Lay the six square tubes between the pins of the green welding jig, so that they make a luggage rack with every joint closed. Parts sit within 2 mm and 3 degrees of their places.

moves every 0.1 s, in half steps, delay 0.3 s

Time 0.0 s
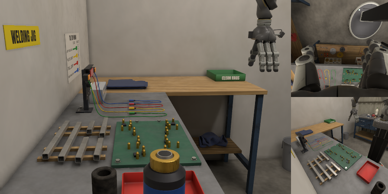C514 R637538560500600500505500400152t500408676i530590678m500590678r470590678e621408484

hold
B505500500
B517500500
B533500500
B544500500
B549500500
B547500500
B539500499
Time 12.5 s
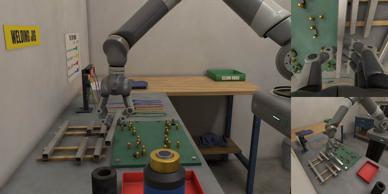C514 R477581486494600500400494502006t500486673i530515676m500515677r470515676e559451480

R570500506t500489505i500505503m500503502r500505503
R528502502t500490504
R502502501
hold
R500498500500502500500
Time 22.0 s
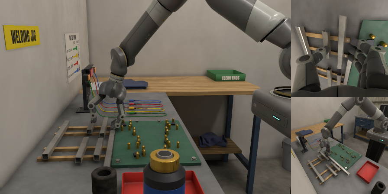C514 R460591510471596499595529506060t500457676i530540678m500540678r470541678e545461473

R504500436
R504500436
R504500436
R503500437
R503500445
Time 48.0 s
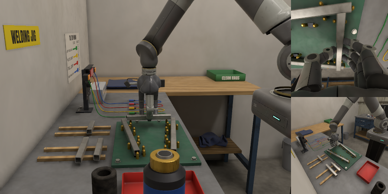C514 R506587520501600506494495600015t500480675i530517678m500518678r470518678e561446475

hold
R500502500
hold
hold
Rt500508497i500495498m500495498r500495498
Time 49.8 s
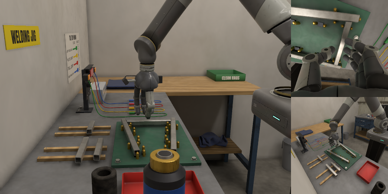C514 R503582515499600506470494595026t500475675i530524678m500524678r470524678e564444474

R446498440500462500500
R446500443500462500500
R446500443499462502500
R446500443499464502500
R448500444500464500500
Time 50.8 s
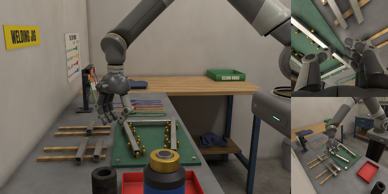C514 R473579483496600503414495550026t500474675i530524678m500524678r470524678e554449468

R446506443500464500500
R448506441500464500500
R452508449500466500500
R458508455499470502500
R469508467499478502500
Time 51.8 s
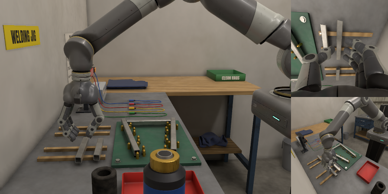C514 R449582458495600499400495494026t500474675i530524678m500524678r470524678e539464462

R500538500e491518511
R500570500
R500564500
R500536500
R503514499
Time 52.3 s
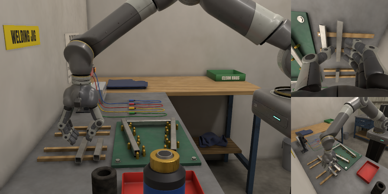C514 R449587458495600499400495494026t500474675i530524678m500524678r470524678e537466463

hold
hold
hold
Rt500503500i500496500m500496500r500496500
Rt500504500i500495500m500495500r500495500
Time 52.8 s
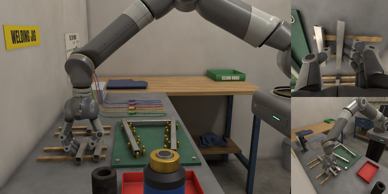C514 R449594458495600500400495494026t500474675i530524678m500524678r470524678e534470464

Ri500495500m500495500r500495500
Rt500504500i500495500m500495500r500495500
Rt500504500i500496500
Rt500506498i500497499m500497499r500497499
Rt500513494i500494497m500494497r500494497
Rt500518492i500491496m500491496r500491496
R502498501t500516493i500492497
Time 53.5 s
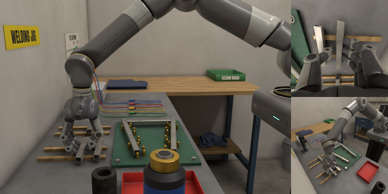C514 R449594458495600500400495494017t500478676i530518678m500518678r470518678e535470464

R500490500t500518493i500490497m500490497r500490497
R499478502i500489496m500489496r500489496
R500464500500492500500t500519492
R503454502500482500500
R513462509500472500500
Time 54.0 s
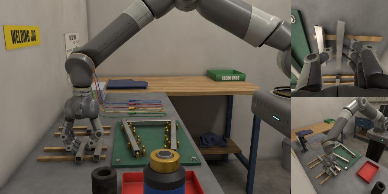C514 R449593458495600499400495494014t500480675i530518678m500518678r470518678e535470464

R525474516500464500500
R542480527500462500500
R549478535500462500500
R554484538500462500500
R555492536498462499500
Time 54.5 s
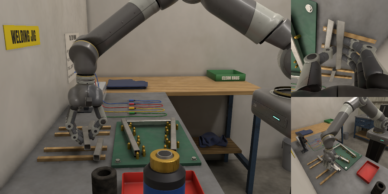C514 R453584460495600499405495470014t500480675i530517678m500517678r470517678e540464466

R555496536499464497500
R555498536501464498500
R555500536500462500500
R554500538498462499500
R554498538499462497500
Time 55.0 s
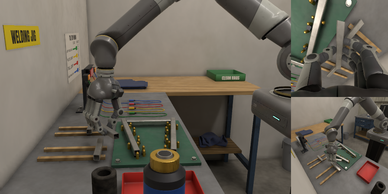C514 R468581471496600497422495438014t500480675i530517678m500517678r470517678e551455475

R554498538501464498500t500518492i500490496e538488533
R555500536500464500500
R555500536498462499500
R555500536499462497500
R553502535501464498500
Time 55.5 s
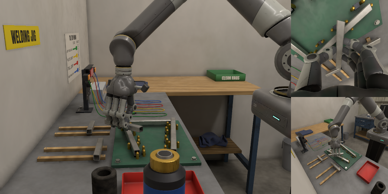C514 R483581481497600496450495414014t500480675i530517678m500517678r470517678e562451484

R553504535500462500500
R554508538500462500500
R549512535501466498500
R543512529499472497500
R533510519498480499500
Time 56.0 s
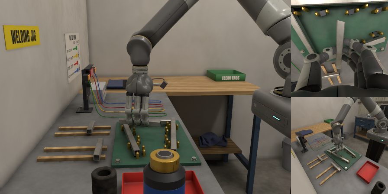C514 R499582491499600495485495401014t500480675i530517678m500517678r470517678e573448491

R522506514500486500500
R508502505
hold
R500500500
hold
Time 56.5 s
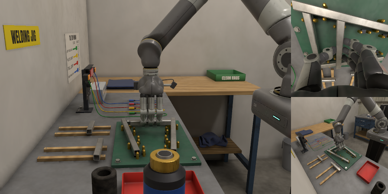C514 R508585498500600495506495400014t500480675i530517678m500517678r470517678e579448496

hold
hold
R499506497
R501516498
R500522500
R500524500
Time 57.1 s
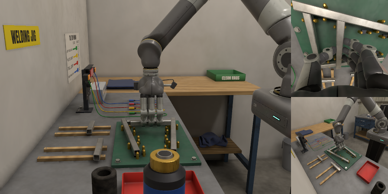C514 R508585497501600495506495400014t500480675i530517678m500517678r470517678e579448496

R500524500
R500522500
R500512500
hold
hold
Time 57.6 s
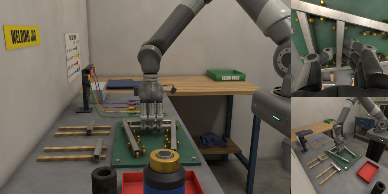C514 R508591497501600495506495400014t500480675i530517677m500517678r470517678e576451498

Rt500514495i500492498m500492498r500492498
Rt500505498i500497499m500497499r500497499
R500498500t500499500i500501500m500501500r500501500
R500496500t500498500i500502500m500502500r500502500
R500488500t500497500i500503500m500503500r500503500
R501476498
R501464498500508500500
R498460499500518500500i500503500m500503500r500503500
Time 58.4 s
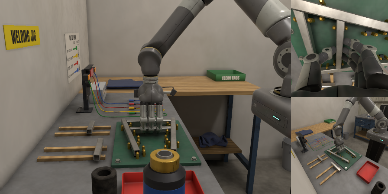C514 R508592497501600495506495400018t500478675i530519678m500519678r470519678e576452498

R490466493500528500500t500499500
R480478482500536500500
R470482473500538500500t500499500
R462480467500538500500t500499501i500501500m500501500
R458484465500538500500e475500479
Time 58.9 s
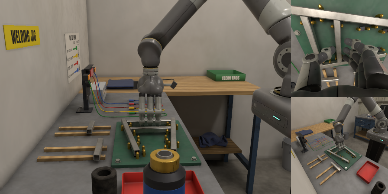C514 R507583497499600495493495400024t500475675i530523678m500523678r470523678e579446494

R458492463500536500500e473504482
R458498463500536500500
R458500463500538500500
R459500464500538500500
R458500465500538500500
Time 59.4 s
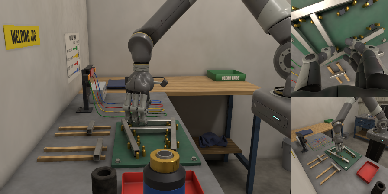C514 R497579488498600496457495410027t500474676i530524678m500524678r470524678e573445487

R458500465499538502500
R459500464499536502500
R459498464502536501500
R458500463500536500500
R458500463500538500500
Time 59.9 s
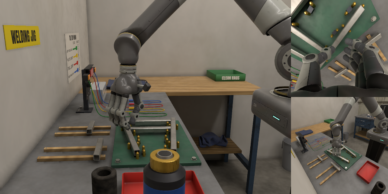C514 R485579478497600496427495432027t500474676i530524678m500524678r470524678e563447480

R458502465502538501500
R459504464501536503500
R459506464499536502500
R462506467500534500500
R467508471500530500500
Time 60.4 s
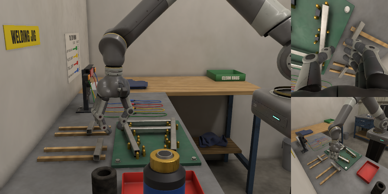C514 R473580468496600498408495462027t500474676i530524678m500524678r470524678e554450472

R475506479501522503500
R486504488501514503500
R494502494
hold
R500500500500500500500
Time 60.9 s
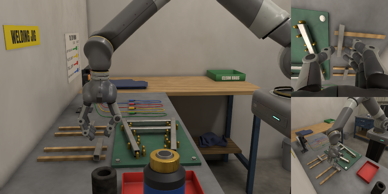C514 R464581459495600500401495491027t500474676i530524678m500524678r470524678e547454465

hold
R500506500
R500536500
R500566500
R500560500
R500536500
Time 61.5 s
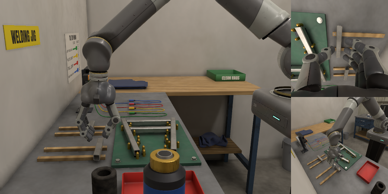C514 R463582458495600500400495494027t500474676i530524678m500524678r470524678e546455464

R500512500
hold
R500500500
hold
Rt500505500i500496500m500496500r500496500
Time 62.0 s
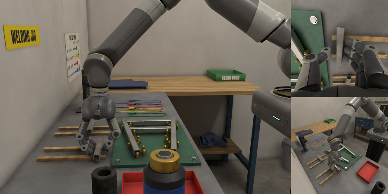C514 R463594458495600500400495494027t500474676i530524678m500524678r470524678e541461464

Rt500506500i500495500m500495500r500495500
Rt500506500i500495500m500495500r500495500
Rt500502500i500495500m500495500r500495500
Rt500504498i500499499m500499499r500498499
Rt500511495i500496498m500496498r500495498
Rt500518492i500493497m500493497r500493497
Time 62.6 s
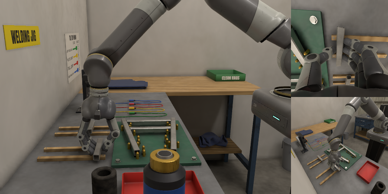C514 R463594458495600500400495494018t500478676i530520678m500520678r470520678e541461464

R500490500t500518493i500491497m500492497r500492497
R500478500500498500500t500518493i500490497m500491497r500490497
R500464500500490500500t500518492r500490496
R502456501500482500500e520482513
R509462504500472500500t500517493m500490497
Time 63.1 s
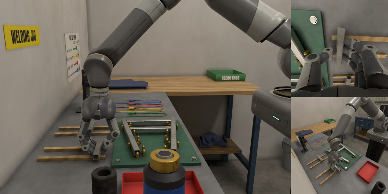C514 R463594458495600500400495494015t500481675i530519678m500519678r470519678e542461464

R522474510500466500500
R533478512500464500500
R541480515501462498500
R542484516498462499500
R542490516498462499500
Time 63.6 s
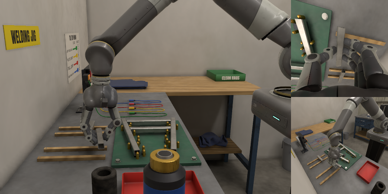C514 R465584459494600499404494473014t500481675i530519678m500519678r470518678e547455468

R542496516500462500500
R543498514501464498500
R542498516501464498500
R544500517498462499500
R544500517498462499500
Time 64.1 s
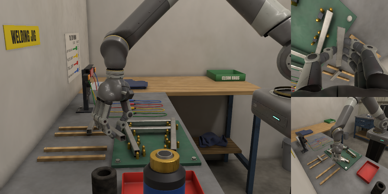C514 R477581464495600497420494440014t500481675i530519678m500519678r470518678e556449474

R544500517500464500500
R543500514500464500500
R542500516501462498500
R542500516501462498500
R543502514498462499500
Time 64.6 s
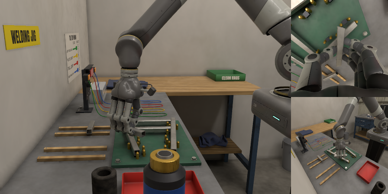C514 R489581468497600495447494416014t500481675i530519678m500519678r470518678e564446479

R545504515498464499500t500516494m500491497r500491497
R542508516500464500500
R538512515500466500500e521502523
R533512512501470498500
R525510509501478498500
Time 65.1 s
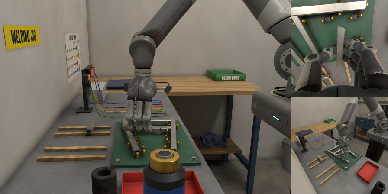C514 R501582472499600494481494402015t500481675i530519678m500519678r470518678e572443484

R516506505500486500500
hold
hold
R500500500t500515494i500491497m500492497
hold
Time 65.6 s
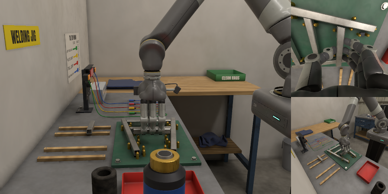C514 R509585475500600495506495400015t500481675i530519678m500519678r470518678e576444488

hold
R502508501
R502518501498498499500
R500522500
R500524500
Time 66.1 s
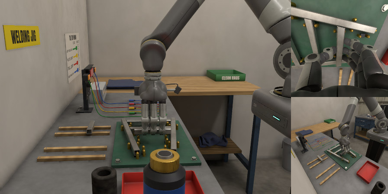C514 R509585475500600495506495400015t500481675i530519678m500519678r470518678e576444488

R500524500
R500522500
R500512500
hold
hold
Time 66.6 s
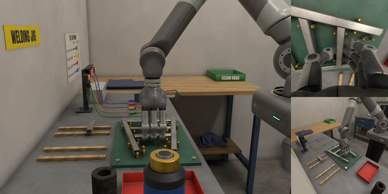C514 R509592476501600494507494400015t500481675i530519678m500519678r470518678e573447490

Rt500512496i500493498m500494498r500494498
Rt500504498i500498499m500498499r500498499
R500498500t500499500i500501500m500501500r500501500
R500496500t500498500i500502500m500502500r500502500
R500488500t500497500i500503500m500503500r500503500
R500476500500502500500t500496500i500504500m500504500r500504500
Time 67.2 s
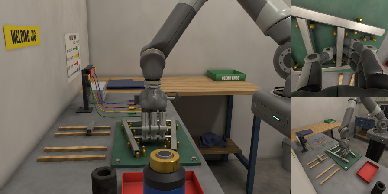C514 R509592476501600494507494400015t500480676i530519678m500519678r470519678e572448490

R501464498500510500500t500488500i500511500m500512500r500512500
R499460502500518500500t500488500i500511500r500511500
R487468508500528500500
R471478515500534500500t500495500
R454482522501536498500r500502500
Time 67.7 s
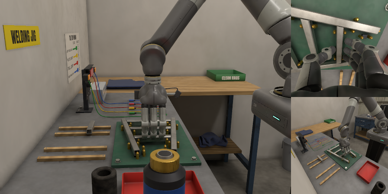C514 R509587475500600494503494400028t500474676i530525678m500525678r470525678e575445488

R444482530500538500500m500501500
R441486531500538500500
R443492532500538500500
R441498531500538500500
R440498533500538500500
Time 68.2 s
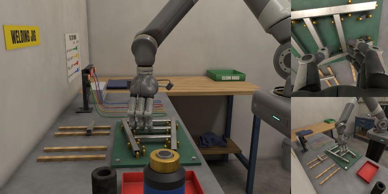C514 R500580480499600494472494404045t500465676i530533678m500533678r470533678e574444486

R440500533502538501500
R441500531502536501500
R442500529502536501500e468530505
R441500531502538501500
R442500534502538501500
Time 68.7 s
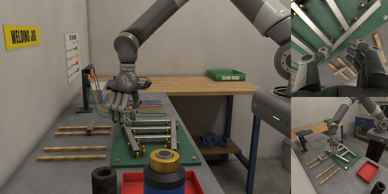C514 R484579490497600495439494421045t500465676i530533678m500533678r470534678e564451487

R441500531502538501500
R441500531501538503500
R441502531501536503500
R440504533500536500500
R441506531500538500500
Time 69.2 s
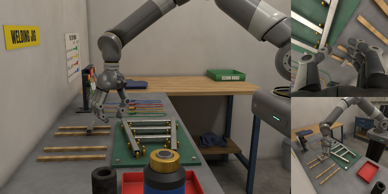C514 R467579498496600497414495449045t500465676i530533678m500533678r470534678e554460487

R446508527502534501500
R453508524502530501500
R466508518502522501500
R478506512502512501500
R491502506502506501500
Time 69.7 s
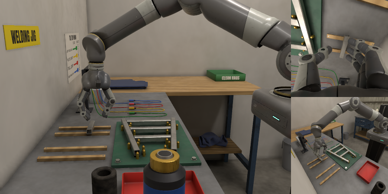C514 R451581507496600498402495482045t500465676i530533678m500533678r470534678e543473485

hold
hold
hold
R499536502
R498568503
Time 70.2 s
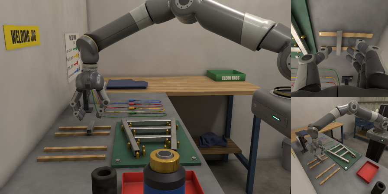C514 R446582510495600500400495494045t500465676i530533678m500533678r470534678e538479484

R499564502
R500536500501500503500
R501512498
hold
hold
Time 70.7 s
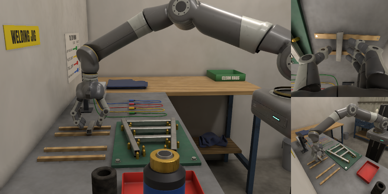C514 R445593510496600499400496494046t500465676i530533678m500533678r470534678e536485485

R500500500t500512500m500495501
hold
Rt500512500m500495502
Rt500507500m500494501
Rm500493500
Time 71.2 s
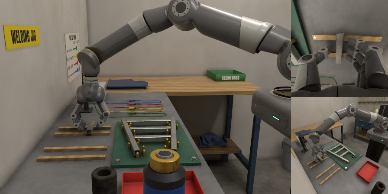C514 R446594510494600500400494494043t500467676i530533678m500532678r470534678e536485486

Rt500503500m500491499
Rm500491499
Rt500501500m500492499
Rm500492498
Rt500501499m500490498
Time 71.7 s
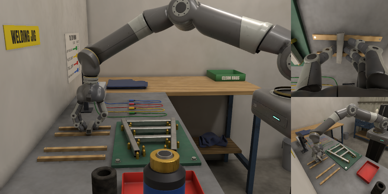C514 R446594510494600500400494494021t500478676i530533678m500523679r470534678e536485486

Rt500502499m500490497
Rt500504498m500489496
Rt500506498m500488495
R500490500t500508497
R500478500500502500500
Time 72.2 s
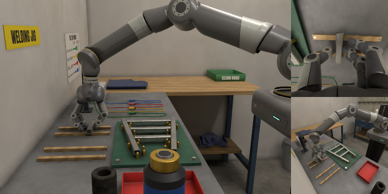C514 R445594510494600500400494494016t500477676i530533678m500516679r470534678e536485486

R500464500500510500500
R504456498500518500500
R515462488500526500500
R529474474500534500500
R545478460498538499500e528438483
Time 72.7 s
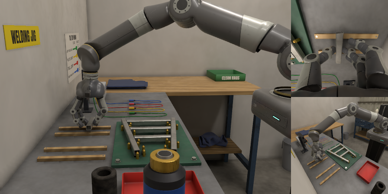C514 R445589510494600500400494499015t500478676i530533678m500516679r470534678e537483485

R556478451498538499500e535430480
R562482450501538498500e535430473
R561490447501538498500e530438465
R559496448500536500500
R559498448498536499500
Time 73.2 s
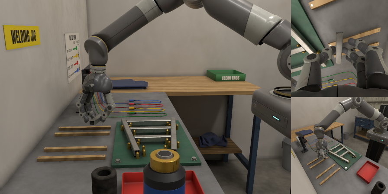C514 R457582500494600502406494532015t500478676i530533678m500516679r470534678e544467480

R560498449498538499500
R561500447499538497500
R561498447499538497500
R560498446500538500500
R560500449500538500500
